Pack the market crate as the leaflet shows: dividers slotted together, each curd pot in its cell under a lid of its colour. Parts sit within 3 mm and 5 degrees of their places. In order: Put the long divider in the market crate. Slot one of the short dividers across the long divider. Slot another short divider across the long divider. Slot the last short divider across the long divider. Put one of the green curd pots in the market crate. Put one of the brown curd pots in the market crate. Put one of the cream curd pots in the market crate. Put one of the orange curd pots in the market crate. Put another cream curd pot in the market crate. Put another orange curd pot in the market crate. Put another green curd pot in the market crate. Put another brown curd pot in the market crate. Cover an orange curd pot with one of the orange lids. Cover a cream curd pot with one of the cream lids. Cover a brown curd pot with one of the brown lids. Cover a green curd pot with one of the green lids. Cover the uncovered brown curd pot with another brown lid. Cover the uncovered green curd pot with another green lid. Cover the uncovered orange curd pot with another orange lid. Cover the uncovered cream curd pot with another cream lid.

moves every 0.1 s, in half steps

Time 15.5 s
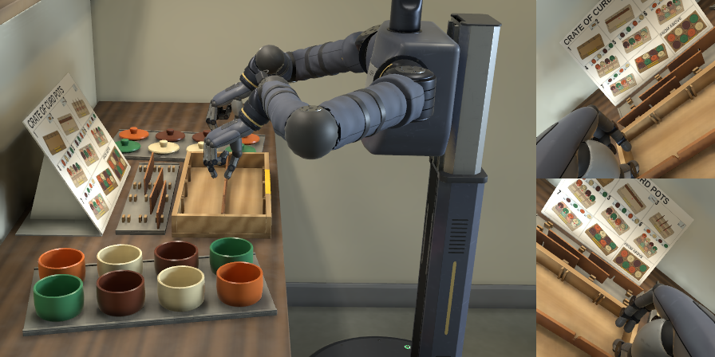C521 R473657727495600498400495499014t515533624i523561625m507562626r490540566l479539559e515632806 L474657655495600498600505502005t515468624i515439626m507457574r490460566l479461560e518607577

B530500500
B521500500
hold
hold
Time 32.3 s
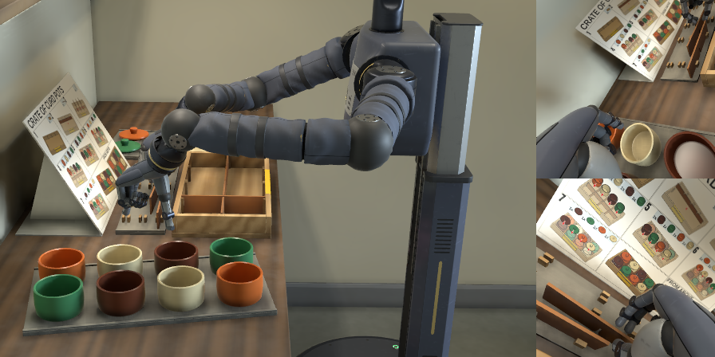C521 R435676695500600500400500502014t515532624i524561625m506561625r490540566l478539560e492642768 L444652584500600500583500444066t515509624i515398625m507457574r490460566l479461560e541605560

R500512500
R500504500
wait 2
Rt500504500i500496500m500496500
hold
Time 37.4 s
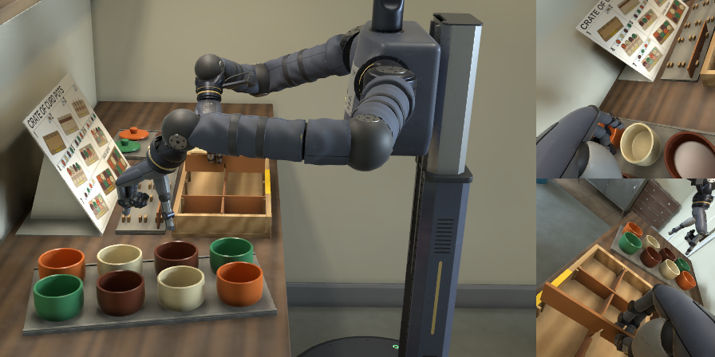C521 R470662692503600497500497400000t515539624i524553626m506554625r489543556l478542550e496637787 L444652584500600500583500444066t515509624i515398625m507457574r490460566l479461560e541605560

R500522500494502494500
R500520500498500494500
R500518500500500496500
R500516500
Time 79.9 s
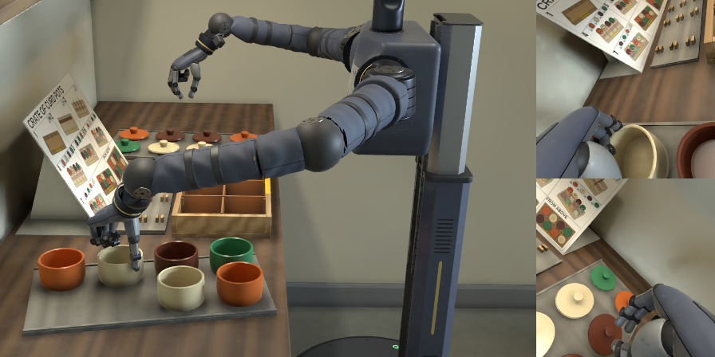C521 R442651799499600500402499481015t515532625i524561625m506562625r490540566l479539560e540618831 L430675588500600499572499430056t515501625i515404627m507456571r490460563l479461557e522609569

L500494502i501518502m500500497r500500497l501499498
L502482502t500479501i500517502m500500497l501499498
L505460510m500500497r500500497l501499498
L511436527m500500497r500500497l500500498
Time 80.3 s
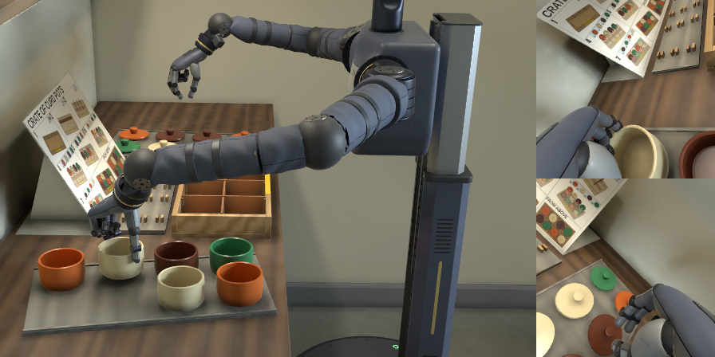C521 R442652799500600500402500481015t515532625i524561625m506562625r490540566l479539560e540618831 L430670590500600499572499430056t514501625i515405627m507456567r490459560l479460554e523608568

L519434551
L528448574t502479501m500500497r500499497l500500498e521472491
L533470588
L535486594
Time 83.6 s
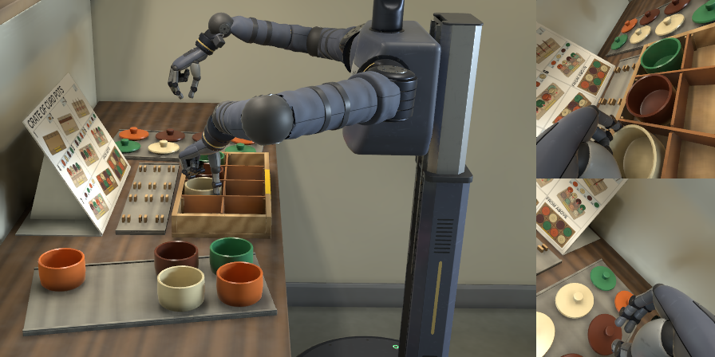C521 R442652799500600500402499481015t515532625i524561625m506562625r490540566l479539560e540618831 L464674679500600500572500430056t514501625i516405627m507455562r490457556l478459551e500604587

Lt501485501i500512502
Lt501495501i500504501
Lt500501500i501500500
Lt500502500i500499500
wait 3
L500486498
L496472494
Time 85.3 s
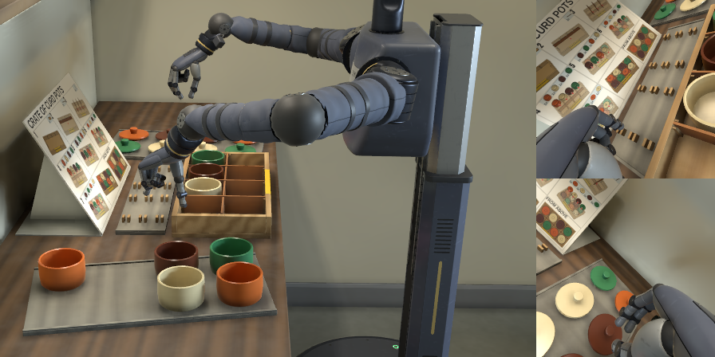C521 R442652799500600500402499481015t515532625i524561625m506562625r490540566l479539560e540619831 L443669646500600500583500445065t515508624i515400625m507457573r490459563l479462557e514600574

L439498404498486500500r500500502
L439498404498486500500r500500502
L439498404500484502500l500499501
L441500405500484502500r500501501e500500500
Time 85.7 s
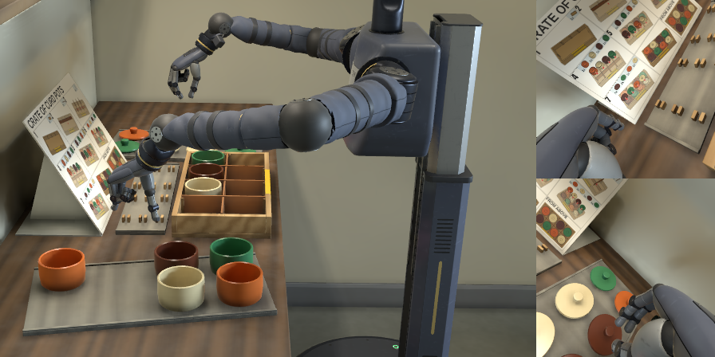C521 R442652799499600500402499481015t515532625i524561625m506562625r490540566l479539560e540619831 L429668625500600500589500454065t515508624i515400626m507457574r490459565l479461559e516602572

L441500405500484500500
L439496404500484500500
L441500405500484500500
L439498406498486502500
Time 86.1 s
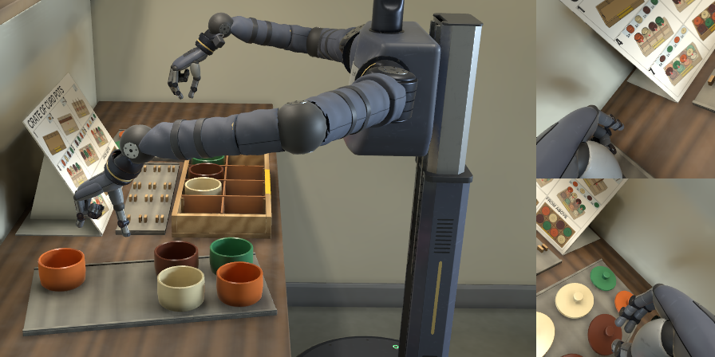C521 R442652799499600500402499481015t515532625i524561625m506562625r490540566l479539560e540619831 L416668604500600500594500465065t515508624i515400626m507457574r490460566l479461559e513603574

L441498409498486502500
L447498415500486500500
L462498436500490500500
L474500460498494502500
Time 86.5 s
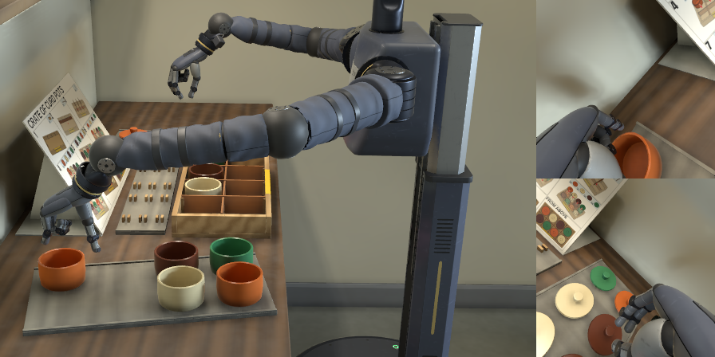C521 R442652799500600500402499481015t515532625i524561625m506562625r490540566l479539560e540619831 L405668586500600501596500474065t515508624i515400626m507457574r490460566l479461559e506608580

L487498481498496502500
R502500500
hold
hold
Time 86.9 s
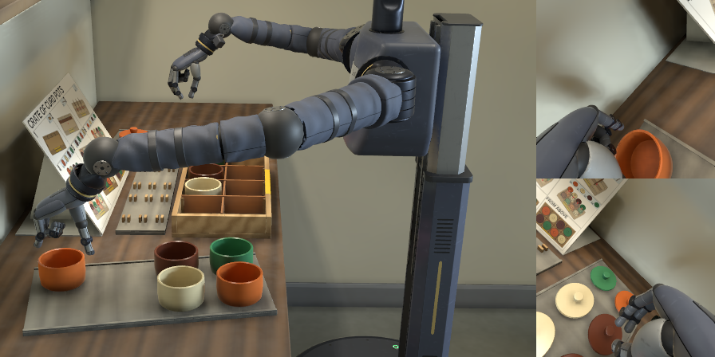C521 R443652799499600500402499481015t515532625i524561625m506562625r490540566l479539560e540619831 L404668584500600500597500475065t515508624i515400626m507457574r490460566l479461559e505608582

L498508498e494498504
L494516498
L494524500
L498532500
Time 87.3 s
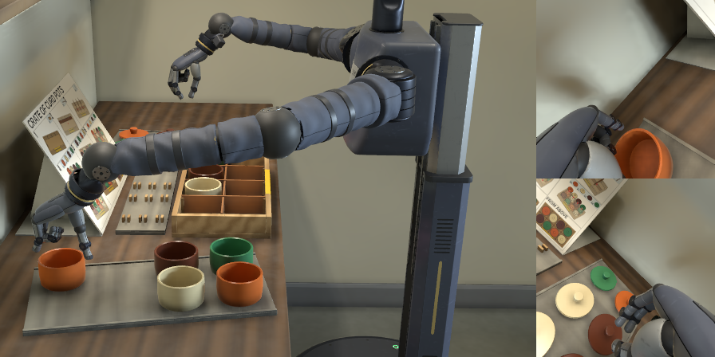C521 R443652799500600500402499481015t515532625i524561625m506562625r490540566l479539560e540618831 L403671584500600500597500475065t515508624i515400626m507457574r490460566l479461559e503609583

L498528500
L500520500
L500510500
hold
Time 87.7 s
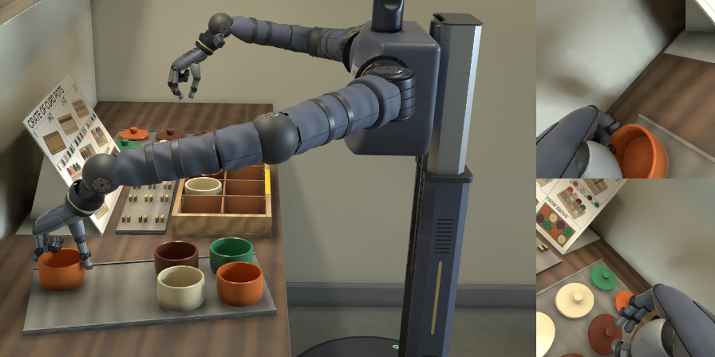C521 R443652799500600500402499481015t515532625i524561625m506562625r490540566l479539560e540618831 L403675584500600500597500475065t515508624i515400625m507457574r490460566l479461559e503612584

hold
hold
Lt500495500i500503500
Li500503500
Lt500495500i500498500
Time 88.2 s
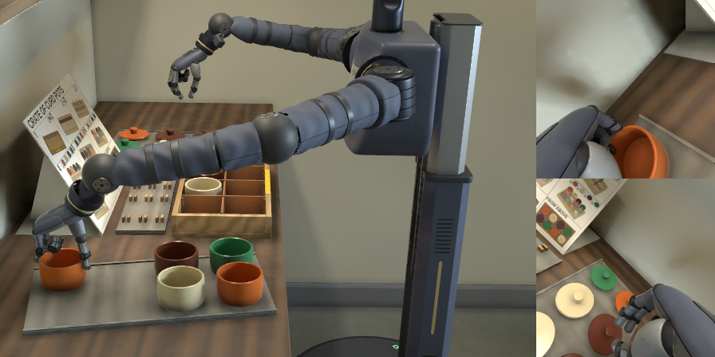C521 R442652799500600500402499481015t515532625i524561625m506562625r490540566l479539560e540618831 L402675584500600500597500475059t515505624i515404626m507457574r490460566l479461559e503612584

Li500498500
Lt500489502i500506501m500500498r500500498l500500499
Lt500482502i500516502m500500497r500500497l501500497
L500492502t501480502i501518502m500500497
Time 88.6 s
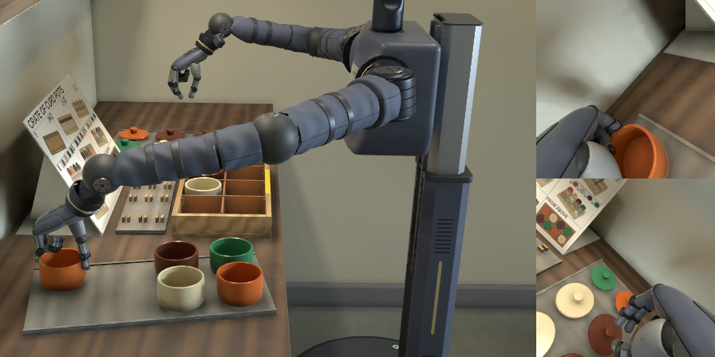C521 R443652799500600500402499481015t515532625i524561625m506562625r490540566l479539560e540618831 L403675584500600500597500475055t515501625i515406627m507457572r490460564l479461557e503612584

L502478502t501479501i501518502m500500497r500500497l501499497
L513458513500504500500m500500497r500500497
L530440534500508500500m500500497l500500498
Re500498500 L547436553500510500500m500500497r500500497l500500498e544454458
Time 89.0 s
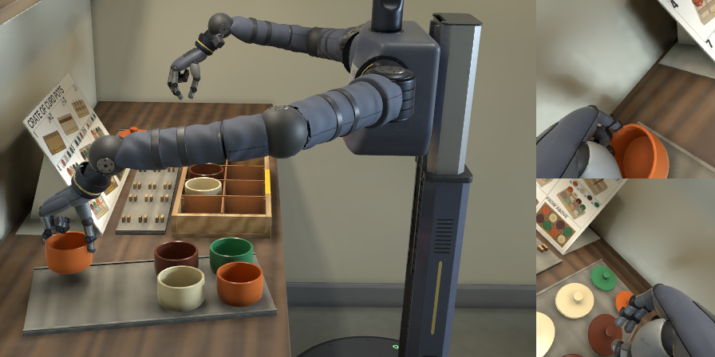C521 R442652799500600500402500481015t515532625i524561625m506562625r490540566l479539560e540618831 L407666588500600500596500472054t515500625i515405627m507457568r490460561l479460555e507607580

L560450570500514500500e550456459
L570470578502516500500m500500497r500499497l500499498
L571484582502518498500
L571492582500518498500
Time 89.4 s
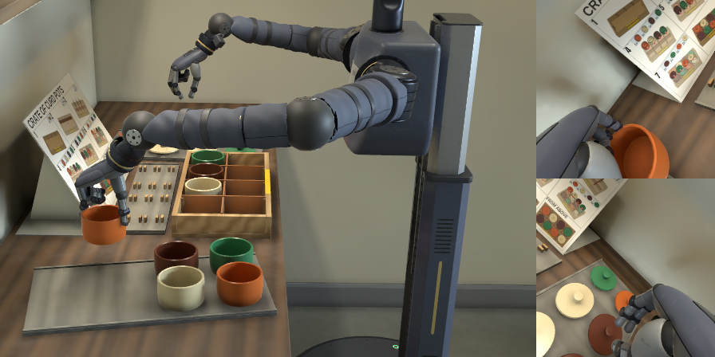C521 R442652799500600500402500481015t515532625i524561625m506562625r490540566l479539560e540618831 L421660605499600500592500460054t515500625i515405627m507457565r490459558l479459552e517600571

L573498582500518498500m500499498r500499499l500499499
L573500582502518498500
L571498582502518500500e521492489
L571498584500518500500m500499499r499499499l500500499
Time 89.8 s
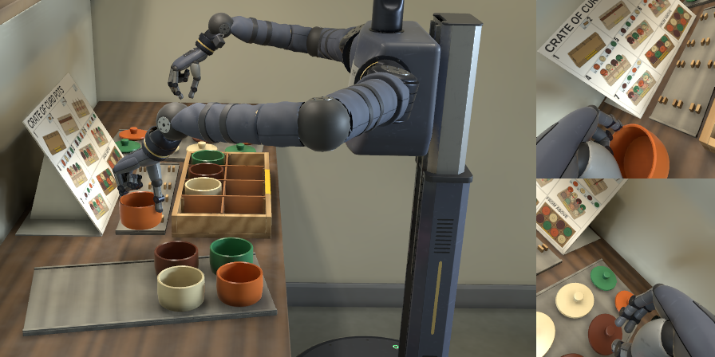C521 R443652799500600500402500481015t515532625i524561625m506562625r490540566l479539560e540618831 L437660623499600500586501448055t515500625i515405627m507456563r490459557l478458552e524599568

L573498584500518498500
L573500582500518498500
L571500582502518500500
L570498580502518500500
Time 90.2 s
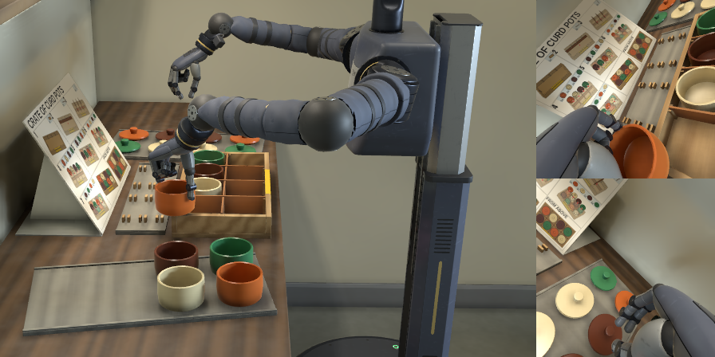C521 R442652799500600500402500481015t515532625i524561625m506562625r490540566l479539560e540618831 L453660641499600500578501437055t515500625i515405627m507455563r490458556l478458551e525599567

L568498576500518498500
L557500563500514498500e483488511
L538500544500510500500e485492509
L521498525e494498502
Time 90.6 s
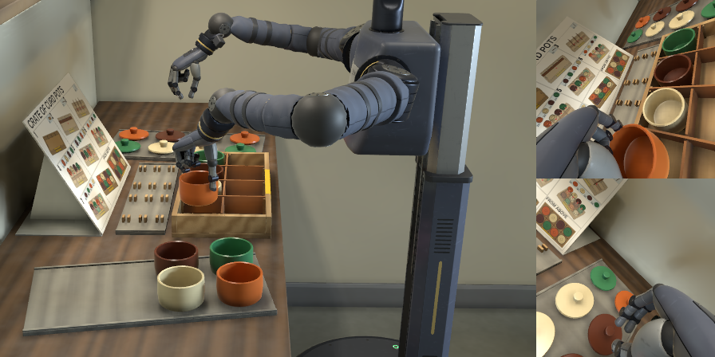C521 R442652799500600500402499481015t515532625i524561625m506562625r490540566l479539560e540618831 L464660653499600499572500430055t515500625i515405627m507455563r490458556l478458551e522598569

hold
hold
hold
hold
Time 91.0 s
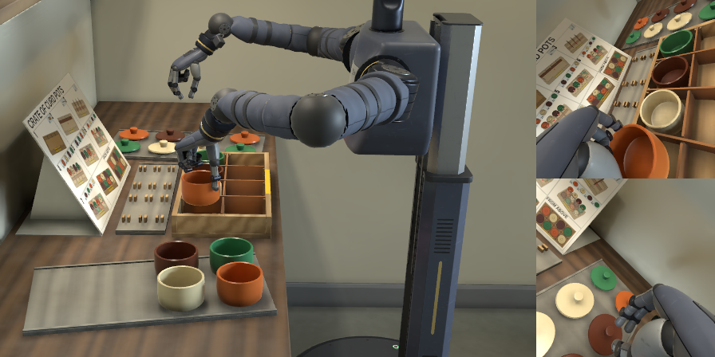C521 R442652799500600500402500481015t515532625i524561625m506562625r490540566l479539560e540618831 L464660654500600500572500430055t515500625i515405627m507455563r490458556l478458551e522598569

L500508500
L498522500
L498538500
L500548500
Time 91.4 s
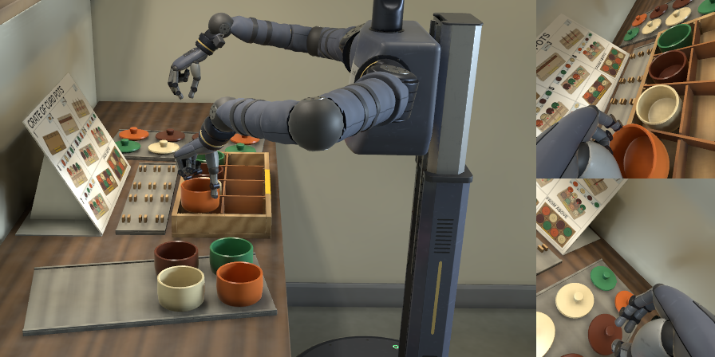C521 R442652799500600500402499481015t515532625i524561625m506562625r490540566l479539560e540618831 L464666654500600500572500430055t515500625i515405627m507455563r490458556l478458551e521600569

L500546500
L500538500
L500526500
L502516500
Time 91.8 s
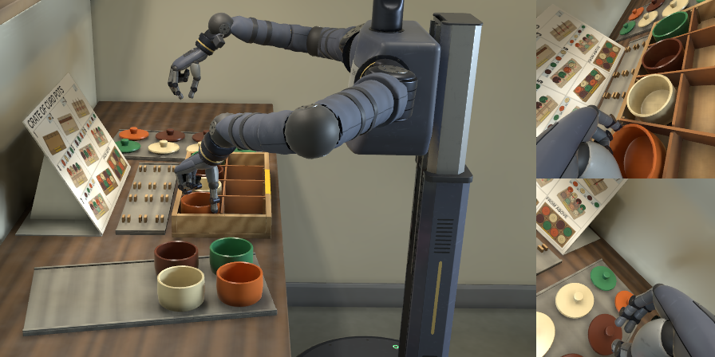C521 R442652799500600500402499481015t515532625i524561625m506562625r490540566l479539560e540618831 L464674654500600500572500430055t515500625i515405627m507455563r490458556l478458551e520603570

L502506500
L502502500
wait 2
Lt500490501i500509501
Lt500501500i500501500
Lt500502500i500499500
Lt500503500i500498500
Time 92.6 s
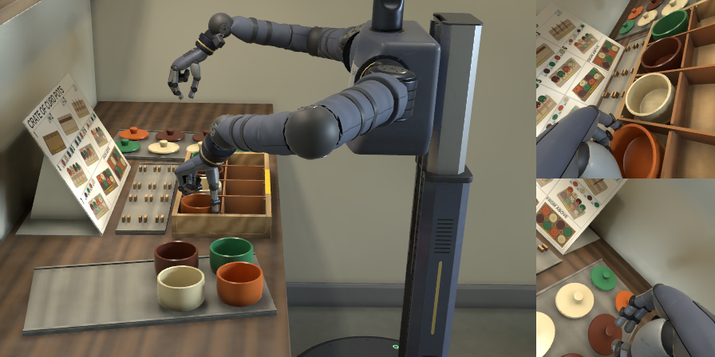C521 R443652799500600500402499481015t515532625i524561625m506562625r490540566l479539560e540618831 L464674654500600500572500430059t515503625i515402626m507455563r490458556l478458551e519604570

Li500499500
hold
L500494500
L500482500
L499468488
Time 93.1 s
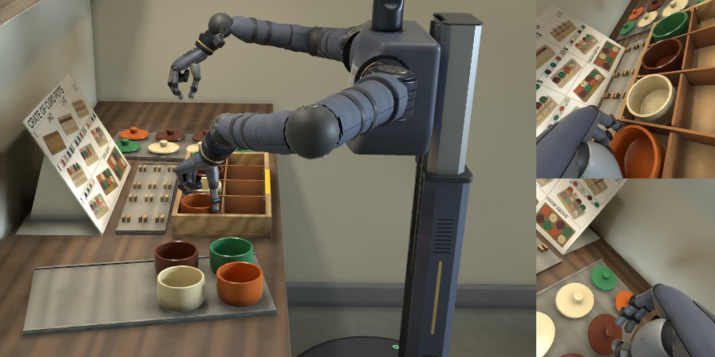C521 R442652799500600500402499481015t515532625i524561625m506562625r490540566l479539560e540618831 L464673654500600500572500430061t515504625i515402626m507455563r490458556l478458551e520603570

L500460466t500502500m500501503r500501502l500501502e533480482
L499466440t500503499i500498499m500501506r500501504l500501503e552482473
L499478414t500503499i500497499l501503504
L498490400t500502499m500500506r500501506l501501505
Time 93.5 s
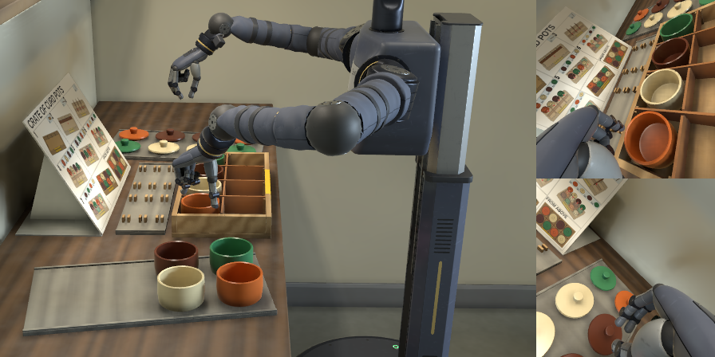C521 R442652799499600500402499481015t515532625i524561625m506562625r490540566l479539560e540618831 L464666642499600500572500430062t515506624i515403626m507456568r490459560l478460554e530601564

L496496396t500502500i500495499m500500506
L496498396r500500504l500500503
L498500396r500500502
L498500398r500500502l500500502
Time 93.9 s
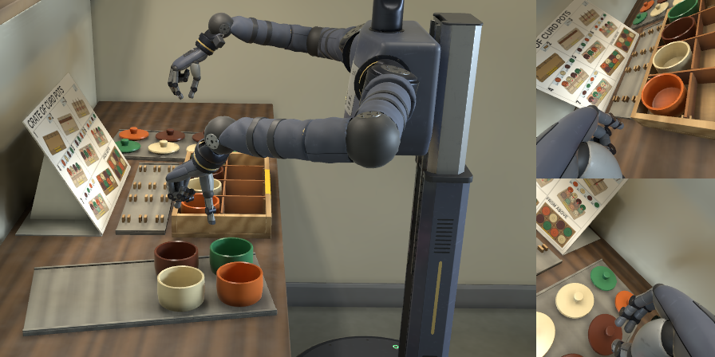C521 R442652799500600500402499481015t515532625i524561625m506562625r490540566l479539560e540618831 L463665619499600500572501431066t515509624i515398625m507456574r490460565l478461558e545604559

L498500396
L496500396500502498500l501500501
L498502396
L498502398
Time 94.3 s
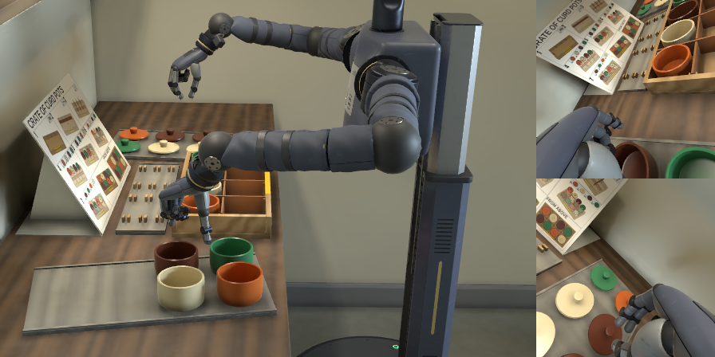C521 R443652799500600500402499481015t515532625i524561625m506562625r490540566l479539560e540618831 L462665596500600501571500430066t515508624i515398625m507456574r490460566l479461559e553605558

L498502398
L498504400
L497506406
L498508424
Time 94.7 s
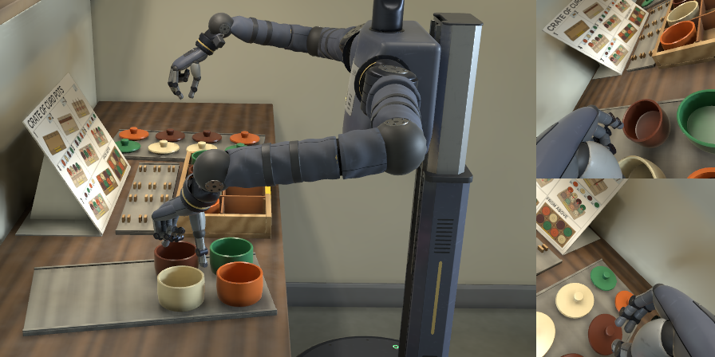C521 R443652799499600500402499481015t515532625i524561625m506562625r490540566l479539560e540618831 L462666575500600501571500430066t515508624i515398625m507456574r490460566l479461559e555606558

L499510450
L497508474
hold
hold
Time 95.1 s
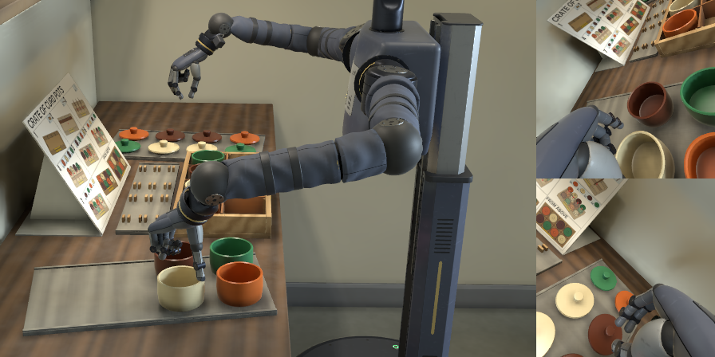C521 R443652799500600500402499481015t515532625i524561625m506562625r490540566l479539560e540618831 L462668567500600500571500430066t515508624i515398625m507456574r490460566l479461559e553606558

hold
L500500500
hold
L500508500
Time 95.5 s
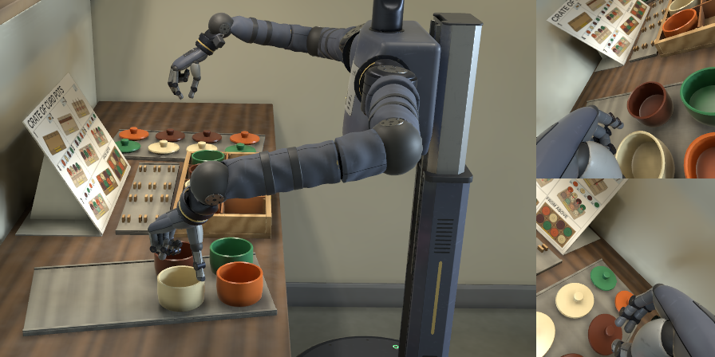C521 R443652799500600500402499481015t515532625i524561625m506562625r490540566l479539560e540618831 L462668567500600500571500430066t515508624i515398625m507456574r490460566l479461559e553606558

L500516500
L500524500
L500530500
L500528500
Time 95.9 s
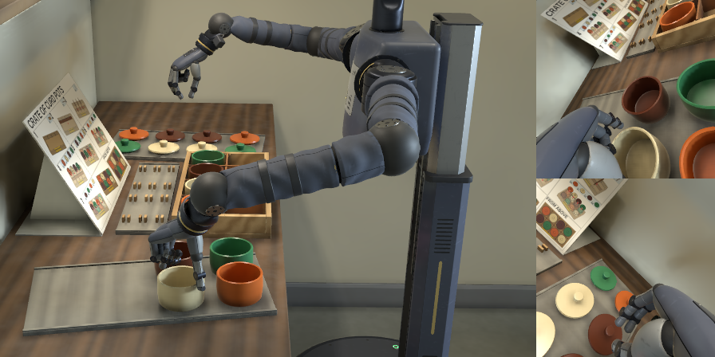C521 R443652799500600500402499481015t515532625i524561625m506562625r490540566l479539560e540618831 L462674567500600500571500430066t515508624i515398625m507456574r490460566l479461559e552606558

L500520498
hold
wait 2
L500500500
Lt500495500i500505500
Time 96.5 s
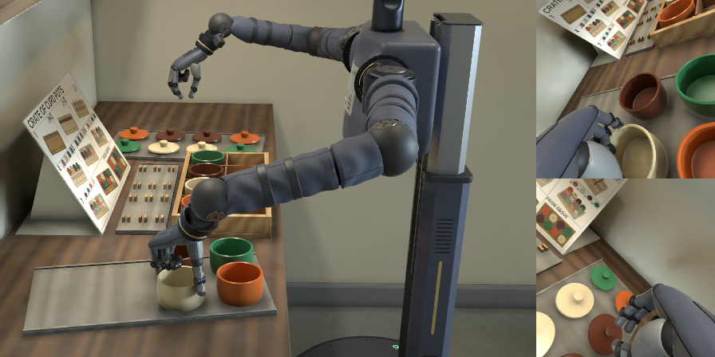C521 R443652799500600500402499481015t515532625i524561625m506562625r490540566l479539560e540618831 L462675567500600500571500430066t515508624i515398625m507456574r490460566l479461559e552606558

Li500506500
Lt500495500i500506500
Lt500496500i500506500
Lt500495500i500506500
Lt500495500i500501500
Lt500495501i500506501
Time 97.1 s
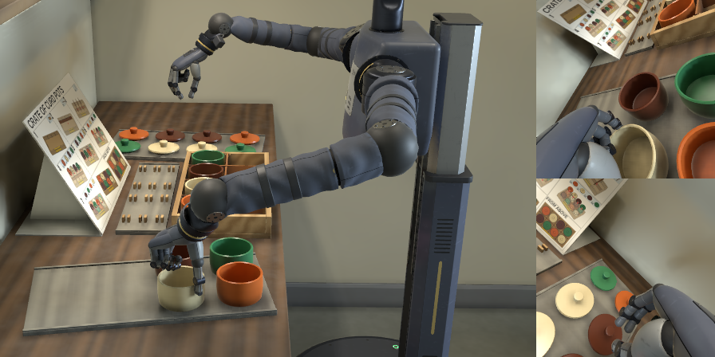C521 R443652799500600500402499481015t515532625i524561625m506562625r490540566l479539560e540618831 L462676567500600500571500430055t515501624i515406625m507456574r490460566l479461559e552607558

Lt500487501i500514501m500500498r500500498l500500498
Lt500480501i501523501m500500497r500500497
Lt501479500i501523500m500500497l501500497
L500496500t501478500i501523500m500500497r500500497
L500484500m500500497r500500497l501499497
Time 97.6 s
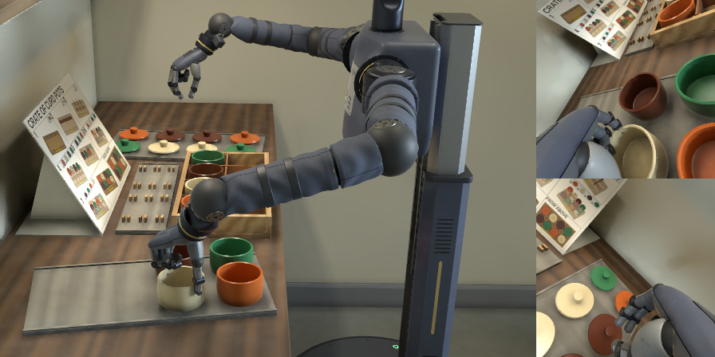C521 R442652799500600500402499481015t515532625i524561625m506562625r490540566l479539560e540618831 L462675567500600500571500430053t515500625i515408625m507456571r490460563l479461557e552606558

L500464502m500500497
L503436512t500478500m500500497r500500497l500500498
L504416528m500500497l500500498
L511428559m500500497r500499497l500500498
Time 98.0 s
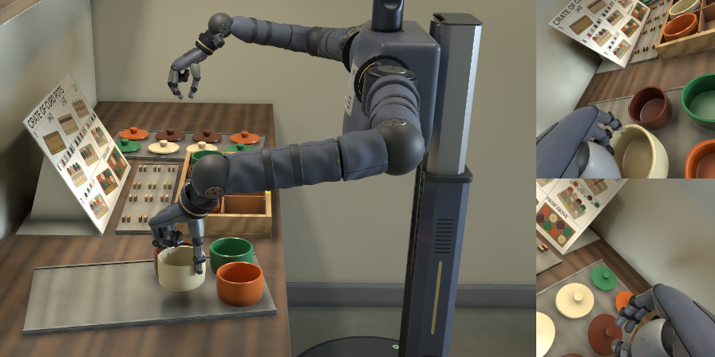C521 R442652799500600500402500481015t515532625i524561625m506562625r490540566l479539560e540618831 L462663570500600500571500430053t515500625i515408625m507456566r490460559l479460554e555606558

L515456589
L518480605500500500500m500499497r500499498l500499498
L518494609
L518500611
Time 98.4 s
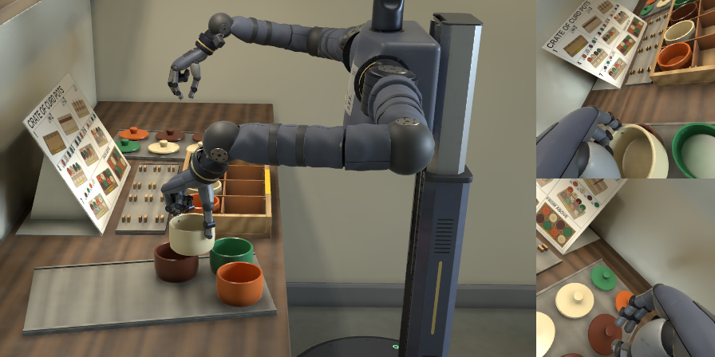C521 R443652799500600500402500481015t515532625i524561625m506562625r490540566l479539560e540618831 L466657591500600499571500430053t515500625i515408625m507455563r490459557l478459551e558605558

L518498613r500499499l500499499
L520498613
L520498611
L518500611r499498499
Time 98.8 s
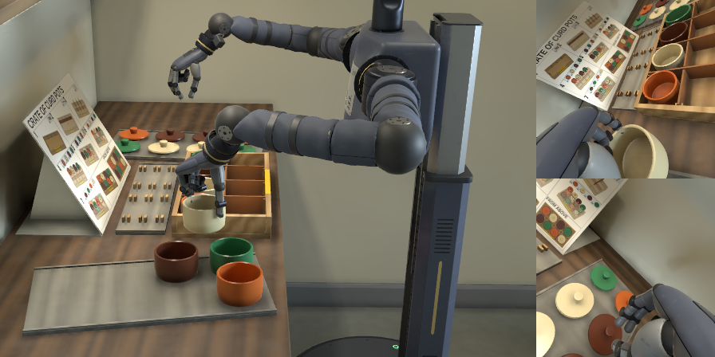C521 R443652799500600500402499481015t515532625i524561625m506562625r490540566l479539560e540618831 L470657616500600499571500430053t515500625i515408625m507455563r490458556l478458551e554605558

Re498500500 L518500611e448490507
L520498611
L518496611
L520500611
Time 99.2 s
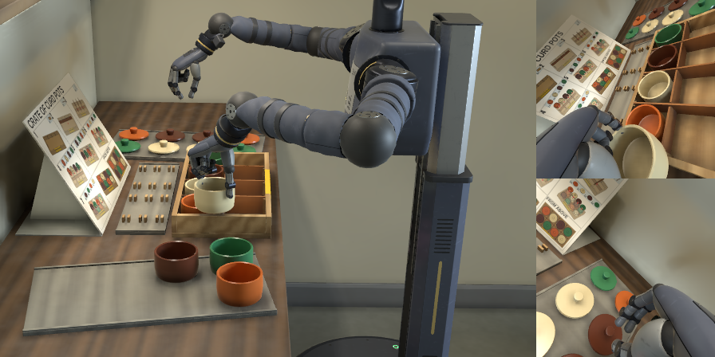C521 R443652799500600500402499481015t515532625i524561625m506562625r490540566l479539560e540618831 L473657640500600500571500430053t515500625i515408625m507455563r490457555l478458550e540603561

L518498611
L518498611e401486544
L520500609e399484556
L520498611
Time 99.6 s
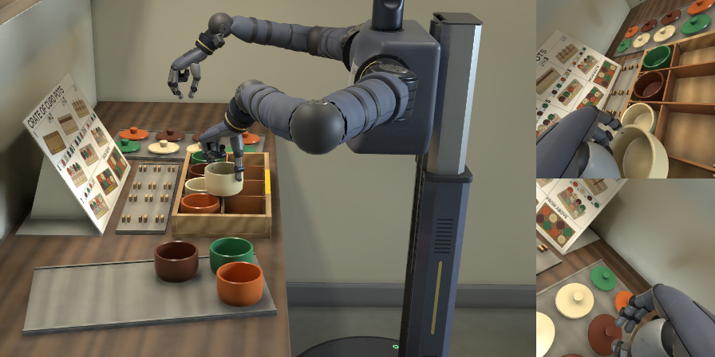C521 R442652799500600500402499481015t515532625i524561625m506562625r490540566l479539560e540618831 L477657664500600500571500430053t515500625i515408625m507455563r490457555l478458550e519601570

L520498611
L518498611
L518500609
L520498611e420496610
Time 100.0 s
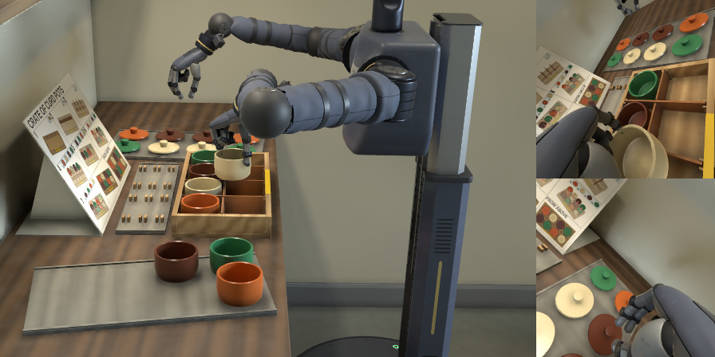C521 R442652799500600500402500481015t515532625i524561625m506562625r490540566l479539560e540618831 L481657689501600500571499430053t515500625i515408625m507455563r490457555l478458550e497601591

L520498611e429496614
L520498611e441500619
L518498609e455502624
L518502605e467502618
